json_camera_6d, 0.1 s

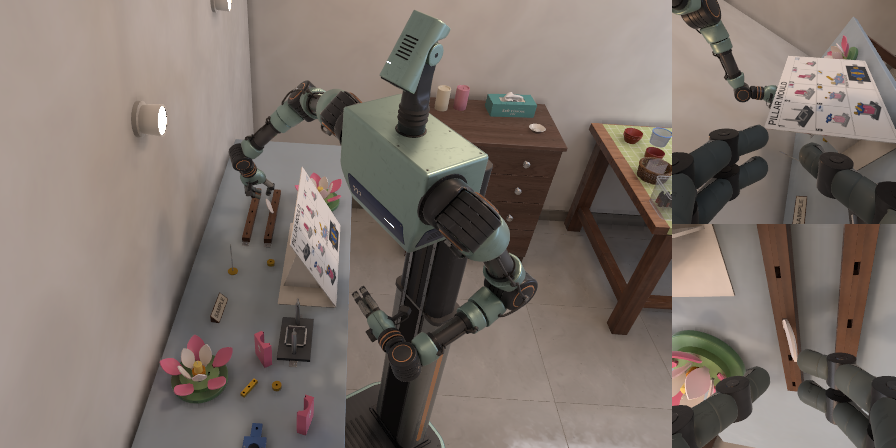R -269 -114 2073, 20 46 87, -98 6 20, 18, tips 0 -18 145, 12 17 147, -12 17 147. L 72 194 1490, -38 -54 75, 42 62 66, 20, tips 0 19 145, 12 -18 147, -12 -18 146. Base. Camera 2192, 5 -77 -64
{"right": {"position": [-0.269, -0.114, 2.073], "rotation": [-0.036, 0.886, -0.461, -0.979, 0.063, 0.196], "gripper": 0.018, "thumb": [0.000, -0.018, 0.145], "index": [0.012, 0.017, 0.147], "middle": [-0.012, 0.017, 0.147]}, "left": {"position": [0.072, 0.194, 1.490], "rotation": [0.825, -0.564, 0.009, 0.419, 0.623, 0.661], "gripper": 0.020, "thumb": [0.000, 0.019, 0.145], "index": [0.012, -0.018, 0.147], "middle": [-0.012, -0.018, 0.146]}, "base": [0.000, 0.000, 0.000]}

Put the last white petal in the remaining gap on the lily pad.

{"right": {"position": [-0.268, -0.118, 2.097], "rotation": [0.023, 0.890, -0.456, -0.982, 0.105, 0.155], "gripper": 0.018, "thumb": [0.000, -0.018, 0.145], "index": [0.012, 0.017, 0.147], "middle": [-0.012, 0.016, 0.146]}, "left": {"position": [0.072, 0.194, 1.490], "rotation": [0.826, -0.564, 0.010, 0.418, 0.624, 0.661], "gripper": 0.020, "thumb": [0.000, 0.018, 0.145], "index": [0.012, -0.018, 0.147], "middle": [-0.012, -0.018, 0.146]}, "base": [0.000, 0.000, 0.000]}
